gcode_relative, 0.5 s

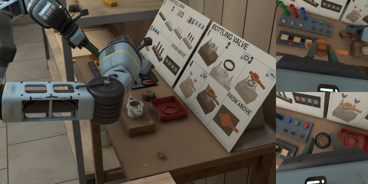R 637 68 87, 56 31 -77, 50 -87 2, 54. L 481 228 153, 67 -1 -74, -1 -100 1, 35. Base. Camera 227 -1070 691, 27 83 -48, 95 -32 -2

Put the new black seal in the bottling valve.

T1 G91 G1 X-52.0 Y-74.7 Z29.5 A0.2 B0.6 C10.7 S46.5
T2 G91 G1 X0.0 Y0.0 Z0.0 A0.0 B0.0 C0.0 S1.3
